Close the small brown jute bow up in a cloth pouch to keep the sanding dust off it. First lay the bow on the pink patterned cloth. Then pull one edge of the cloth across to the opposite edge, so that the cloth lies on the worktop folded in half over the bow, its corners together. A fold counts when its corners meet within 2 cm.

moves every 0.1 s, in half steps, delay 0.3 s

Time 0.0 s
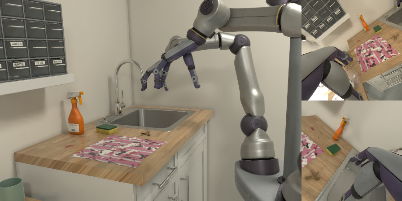C510 R505546602500600500406500534106t516488636i528615637m506616638r482616634 L524527476500600499594499466106t517512636i528385637m506384638r482384634

hold
Rm500498500
Rm500480500r501490502
Rm500458495r504459498
Rm500437476r506431479
Rm500443461r505433459
Rr503461465
Rm500487483r501484475
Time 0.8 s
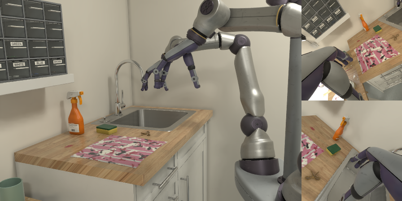C510 R505546602500600500406500534100t516488636i528615637m505594638r484600636 L524527476500600499594499466106t517512636i528385637m505384638r482384634

Rm500497495r500495488
Ri500499500r500497492
R497516497t500506501i499494501
R494540489500498500500t500511501i499489501
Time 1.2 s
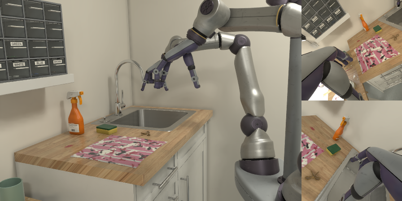C510 R505546602500600500406500534072t517488636i528615637m506538600r489534596 L524527476500600499594499466106t517512636i528385637m506384638r482384634

R490564482500496500500t500512501i499486501
R487578479500494500500t500512500i499489500
R487588479500494500500t500510499i499490497
R486590477500496500500t500510493i499490490
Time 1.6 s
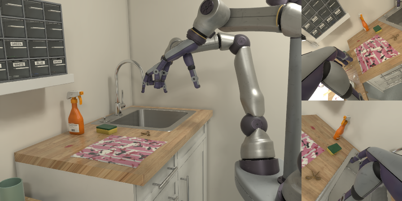C510 R504550601500600500406500534062t517494637i528608638m505537599r489531588 L524527476500600499594499466106t517512636i528385637m506384638r482384634

R484590478500496500500t500511484i499488480
R483592476500494500500t500512481i499488479
R482588472t500510485i500494488
R478578467499498503500t500503498i500497500m500499498r500500499
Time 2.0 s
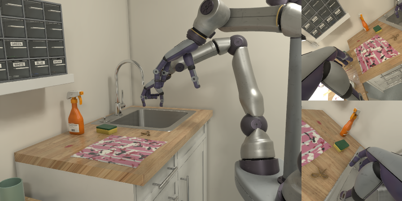C510 R501570596500600500405500530037t517511633i526591632m506537599r489531588 L524527476500600499594499466106t517512636i528385637m505384638r482384634

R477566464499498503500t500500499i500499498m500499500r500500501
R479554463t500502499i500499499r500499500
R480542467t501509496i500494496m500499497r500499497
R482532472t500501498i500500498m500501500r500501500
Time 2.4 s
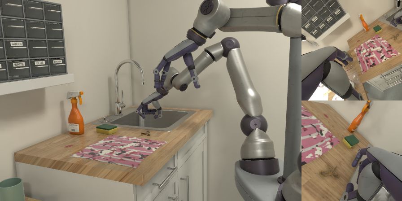C510 R497589590500600500404500527022t517521618i526582618m505536598r489531588 L524527476500600499594499466106t517512636i528385637m505384638r482384634

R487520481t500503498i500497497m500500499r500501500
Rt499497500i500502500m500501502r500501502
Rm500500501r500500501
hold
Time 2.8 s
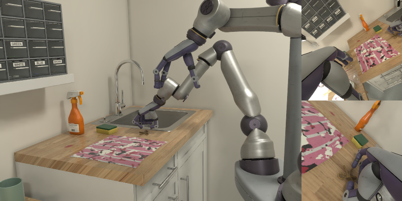C510 R493597583500600500404500527016t518525615i526579614m505536597r489531587 L524527476500600499594499466106t517512636i528385637m506384638r482384634

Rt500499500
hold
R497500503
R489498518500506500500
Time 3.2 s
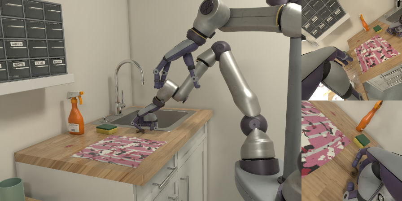C510 R492598582500600500404500527018t517523615i526580614m506536598r489531588 L524527476500600499594499466106t517512636i528385637m506384638r482384634

R483496531499514498500
R481494536500518500500
R480494534500518500500
R481494532500514500500
R484494522502510499500
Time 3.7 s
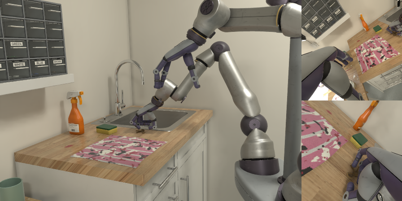C510 R490597586500600500405500532018t517523615i526580614m505536598r489531588 L524527476500600499594499466106t517512636i528385637m505384638r482384634

R492496513
hold
hold
R500500500500502500500
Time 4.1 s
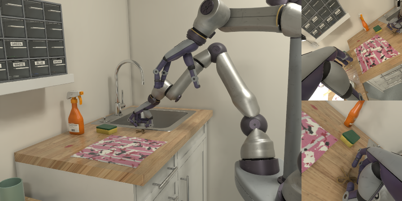C510 R486596593500600499409500541018t517523615i526580614m506536598r489531588 L524527476500600499594499466106t517512636i528385637m506384638r482384634

hold
hold
R499512498501492502500
R501524496501484502500
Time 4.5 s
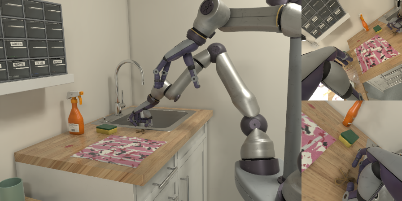C510 R486596593500600500410500543018t517523615i526580614m505536598r489531588 L524527476500600499594499466106t517512636i528385637m506384638r482384634

R501528497500484500500
R501524497500484500500
R501522497500486500500
R501518497498490501500
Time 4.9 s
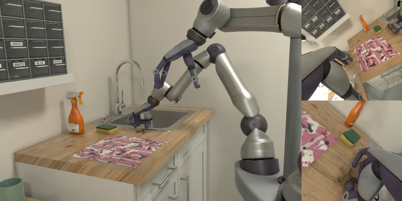C510 R486598593499600500407499538018t517523615i526580614m505536598r489531588 L524527476500600499594499466106t517512636i528385637m506384638r482384634

R499510498498494501500
hold
R498510501
R498510501500500500500t501498501
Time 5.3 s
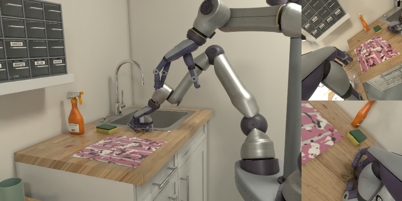C510 R486602592499600500404499528018t517524615i526580614m506536598r489531588 L525527476500600499594499466106t517512636i528385637m505384638r482384634

hold
Rt501497502
R496508501t501501499i500497500
R496506501t501504498i500495500
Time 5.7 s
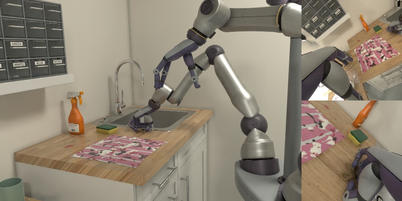C510 R487602592500600500404500527017t517525614i526580614m506536598r489531588 L525527476500600499594499466106t517512636i528385637m505384638r482384634

R496504501
R496502501t500505499i499496500
Rt500505500i500496501
Ri500496501
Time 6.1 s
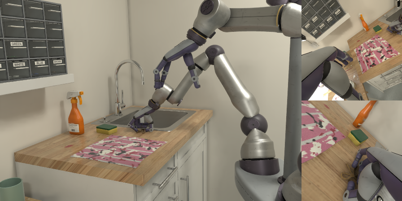C510 R487603592500600500404500527014t517526614i526578614m506536598r489531588 L525527476500600499594499466106t517512636i528385637m506384638r482384634

Ri500496501
Ri500496501
Rt500502500i500496501
Rt500502500i500496501
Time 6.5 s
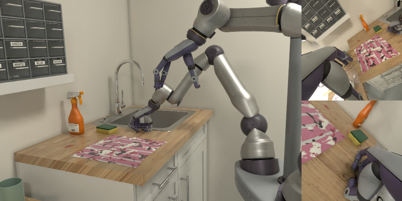C510 R486603592500600500404500527005t517532613i525572613m506536598r489531588 L524527476500600499594499466106t517512636i528385637m506384638r482384634

Rt500503500i500496500
Rt500503500i500495500
Rt500498500i500500501
Rt500500499i500499499m500499499r500499498
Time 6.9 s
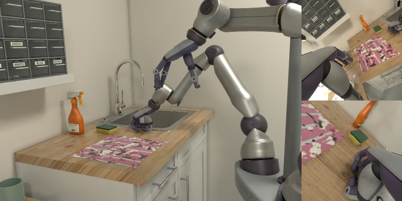C510 R486603592499600500404500527001t517534613i525567614m505536598r489531588 L524527476500600499594499466106t517512636i528385637m505384638r482384634

Rt500502498i500498498m500498495r500498495
Rt500502499m500498495
Rt501503499i500497499m500498495r500499495
Rt500502499m500498495r500499495
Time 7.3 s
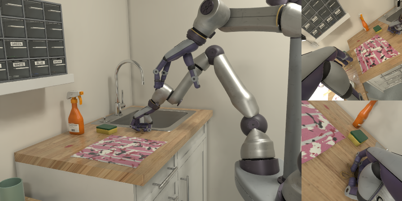C510 R486603592500600500404500527000t517534613i524565614m505536598r489531588 L524527476500600499594499466106t517512636i528385637m506384638r482384634

Rm500498495r500499495
Rm500498495r500499495
R500496500m500499495r500499495
R500490500
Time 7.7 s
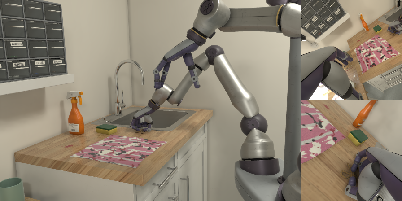C510 R486603592500600500404500527000t518536613i524564613m506533592r489529581 L524527476500600499594499466106t517512636i528385637m506384638r482384634

R498482501m500500496r500500496
R497476497
R488468483
R476464466
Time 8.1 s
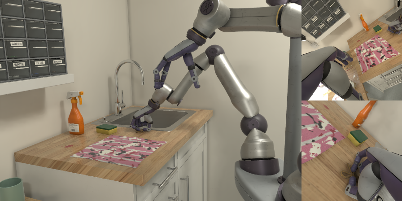C510 R487602592500600500404500527000t517536612i524564613m505532586r489528575 L524527476500600499594499466106t517512636i528385637m506384638r482384634

R461466442
R449474425
R441484415
R438494411
